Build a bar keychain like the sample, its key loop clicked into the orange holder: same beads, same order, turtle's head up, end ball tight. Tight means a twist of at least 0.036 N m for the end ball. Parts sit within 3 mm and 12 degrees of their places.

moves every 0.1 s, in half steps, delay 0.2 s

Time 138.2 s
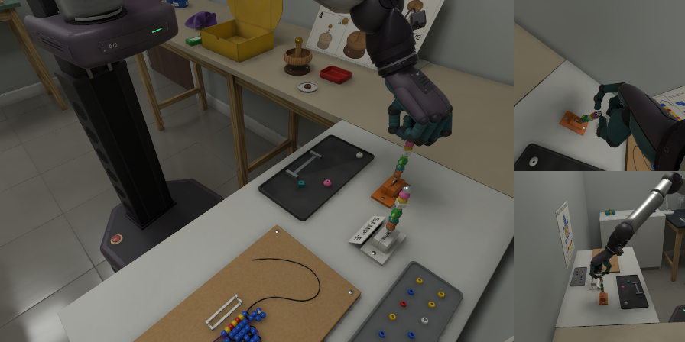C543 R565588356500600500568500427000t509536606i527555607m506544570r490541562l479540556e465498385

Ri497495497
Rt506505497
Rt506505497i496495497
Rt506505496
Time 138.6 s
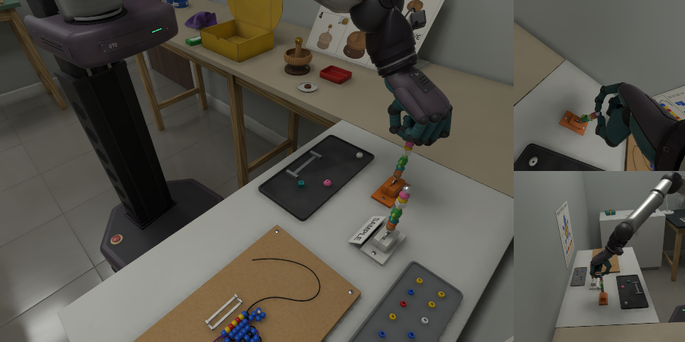C543 R565588356500600500568500427000t511536607i525554608m506544570r490541562l479540556e465498385

Rt506506496i497495496
Rt506507496
Rt505507497i499494496
Rt502499500i498501499
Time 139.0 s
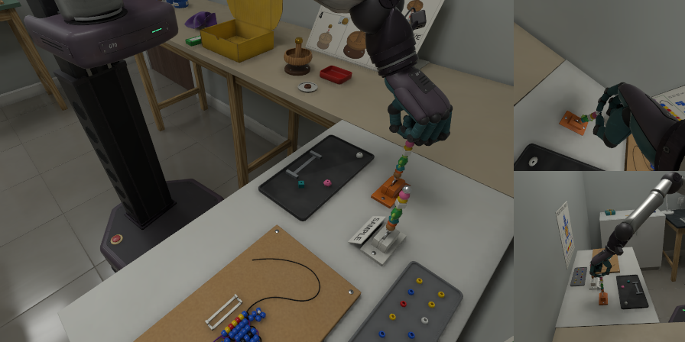C543 R565588356500600500568500427000t515535606i521556608m506544570r490541562l479540556e465498385

Ri499504499
Rt501498500i499505500
Rt499498499i502503500
Rt495499499i506501500
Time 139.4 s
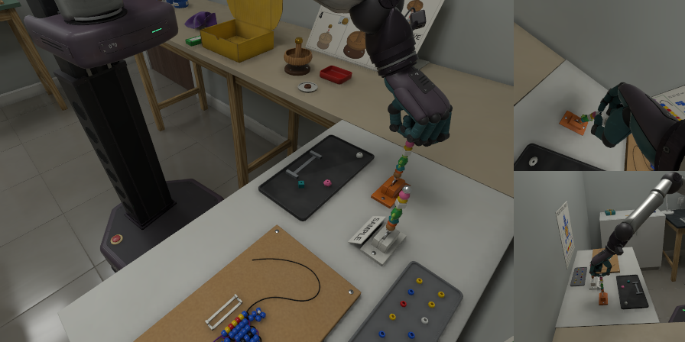C543 R565588356500600500568500427002t518534606i518558607m506544570r490541562l479540556e465498385

Rt491501500i509498500
R496498499t490502501i507497500
Rt494503501i503495500
Rt501505499i499494499
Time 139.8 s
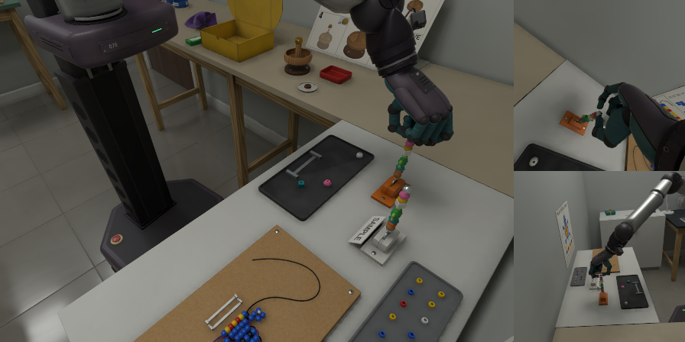C543 R565588356500600500568500427004t512533606i526560608m506544570r490541562l479540556e465498385

Rt505508498i496492498
Rt506508498i495492497
Rt505505499i496495498
Rt506505498
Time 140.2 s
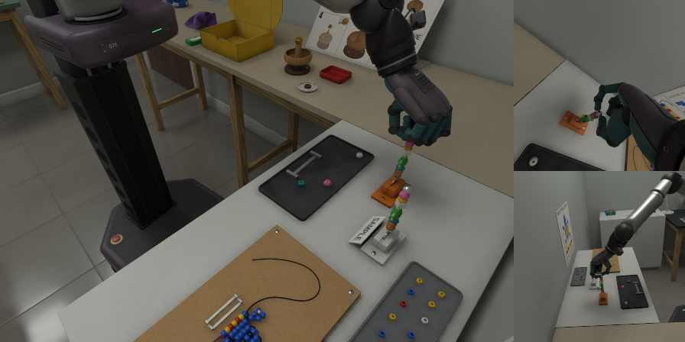C543 R565588356500600500568500427000t510537606i526554607m506544570r490541562l479540556e465498385

hold
Rt506505497i497495496
Rt506505497
Rt507505497i497495496
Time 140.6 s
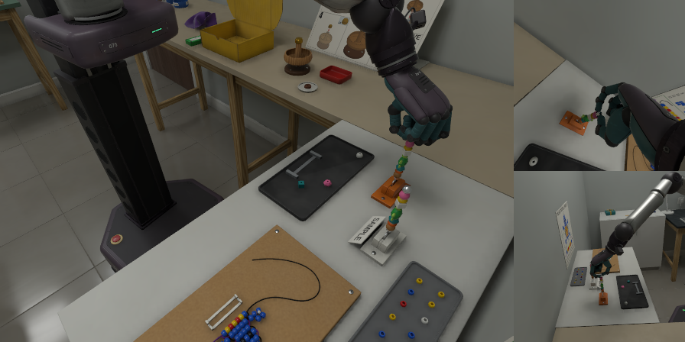C543 R565588356500600500568500427000t512536607i524555609m506544570r490541562l479540556e465498385

Rt506506497i497494496
Ri498494496
Rt504507496
Rt501499499i500502499
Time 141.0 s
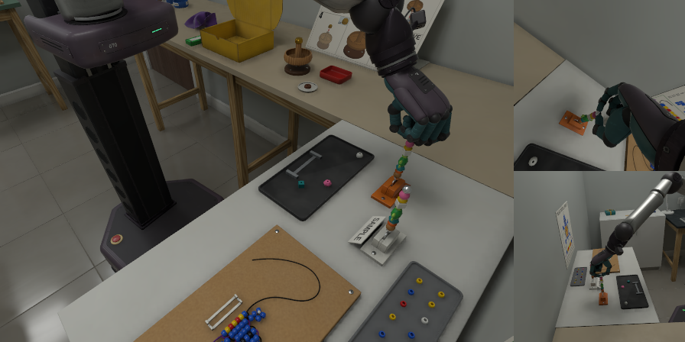C543 R565588356500600500568500427001t517535607i519556608m506544570r490541562l479540556e465498385

Rt501498499i500505499
Rt499498500
Rt496499500i504503500
Rt492500500i508499500
